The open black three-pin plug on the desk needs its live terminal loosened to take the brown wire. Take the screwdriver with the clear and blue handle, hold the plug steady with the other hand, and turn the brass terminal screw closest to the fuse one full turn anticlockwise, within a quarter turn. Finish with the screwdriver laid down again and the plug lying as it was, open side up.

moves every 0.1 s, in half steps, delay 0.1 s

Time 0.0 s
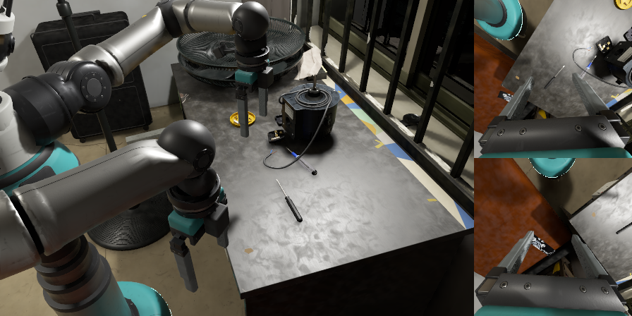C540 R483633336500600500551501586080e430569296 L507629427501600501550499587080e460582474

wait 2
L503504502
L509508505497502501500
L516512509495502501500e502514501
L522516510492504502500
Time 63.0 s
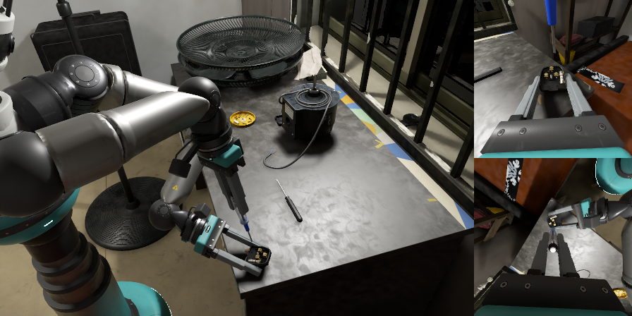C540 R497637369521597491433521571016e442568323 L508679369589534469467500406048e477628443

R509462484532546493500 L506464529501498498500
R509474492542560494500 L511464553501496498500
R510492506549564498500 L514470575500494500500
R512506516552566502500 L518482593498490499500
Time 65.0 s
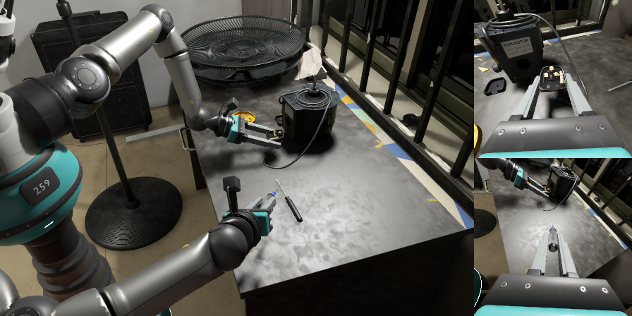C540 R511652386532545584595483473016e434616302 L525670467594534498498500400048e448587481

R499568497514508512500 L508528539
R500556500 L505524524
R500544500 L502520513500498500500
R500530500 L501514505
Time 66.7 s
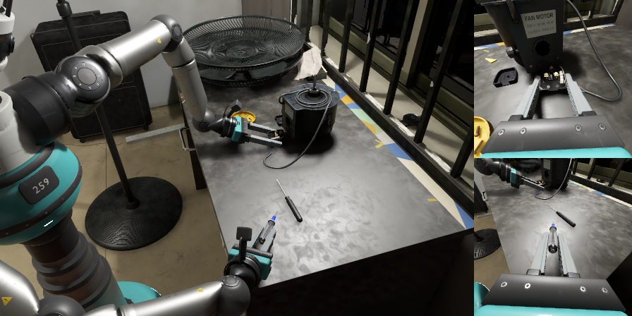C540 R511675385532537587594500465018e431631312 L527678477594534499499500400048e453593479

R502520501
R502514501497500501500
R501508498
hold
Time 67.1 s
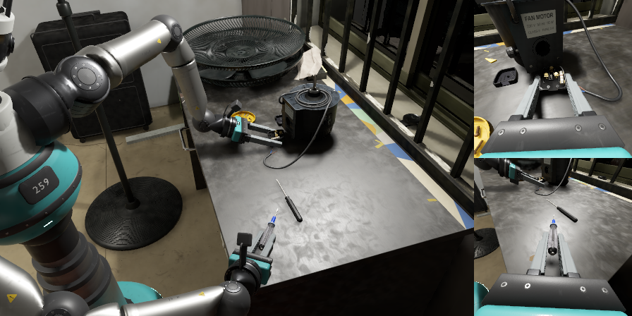C540 R511678385532537587594500465018e431633314 L527678477594534499499500400048e453593479

hold
hold
R500502500500500500519 L500502500500500500522
hold
hold
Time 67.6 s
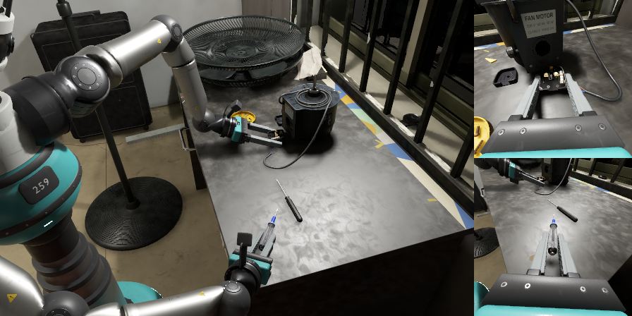C540 R511678385532537587594500465019e431633315 L527678477594534499499500400053e453593479

hold
hold
hold
hold
hold
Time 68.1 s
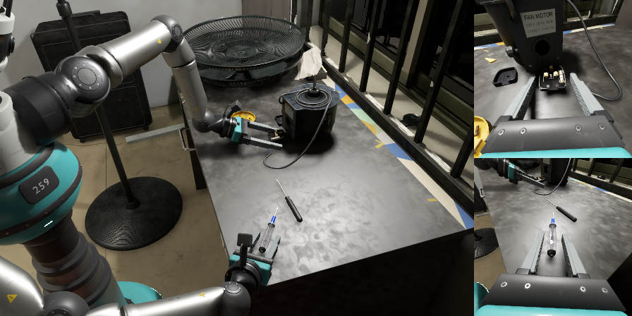C540 R511678385533537587594500465036e431633314 L527678477594534499499500400070e454593479

R498496503 L493496500
R499486502 L484492500
R499466497 L469486501
R498450492 L461482500
R493436480 L455474502e470468513
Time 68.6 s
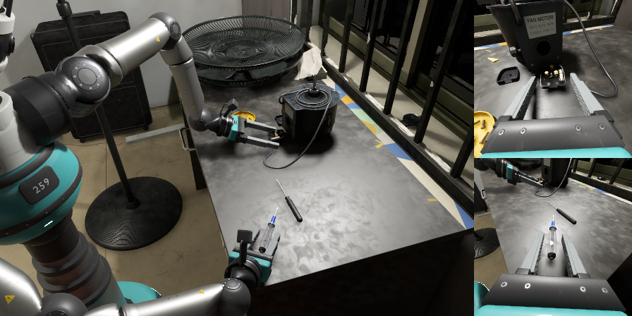C540 R511675385532537587594500465036e431632312 L523677477594534500500500400070e452591480

R487428467 L456466500
R485422459 L459452499
R486424457 L463438500
R487442467 L468430500
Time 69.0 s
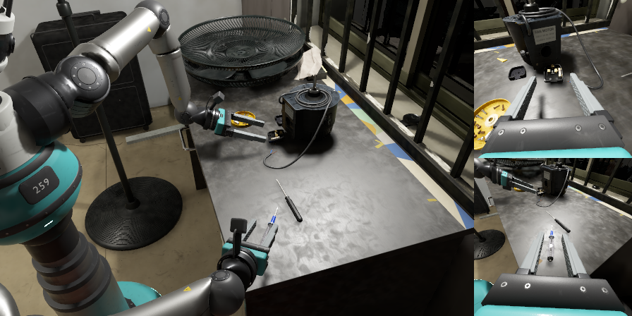C540 R509662380533538587594500465036e429624300 L515671477594534500500500400070e445583483

R491462479 L470432499
R496484491 L479448500
R499494497 L488466500500502500500
L496484500
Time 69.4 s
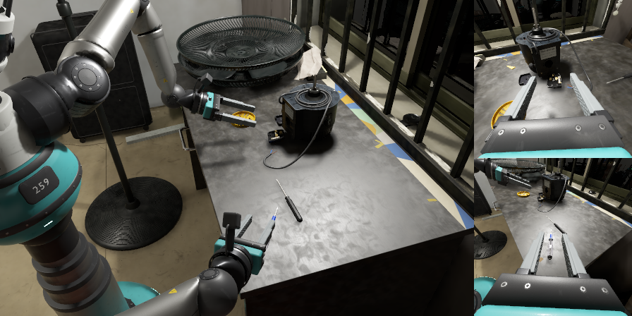C540 R507651373532538587594500465036e427619293 L508655477594534500500500400070e435570482

hold
hold
hold
hold
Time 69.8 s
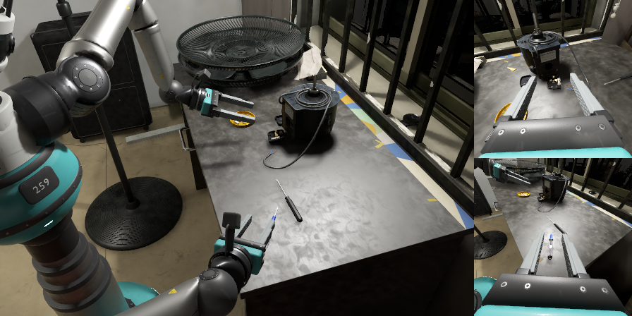C540 R506651373532538587594500465036e427619293 L507653477594534499499500400070e434568482

hold
hold
hold
hold
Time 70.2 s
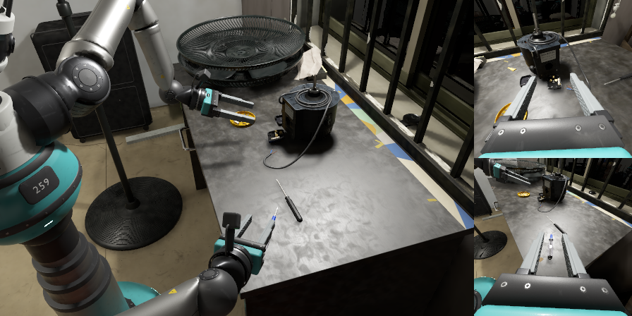C540 R506651374532538587594500465036e427619293 L507653477594534499499500400070e434568482

hold
hold
hold
hold
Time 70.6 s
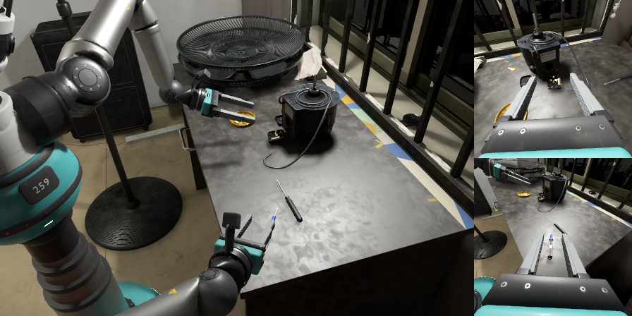C540 R506651374532538587594500465036e427619293 L507653477594534499499500400070e434568482

done
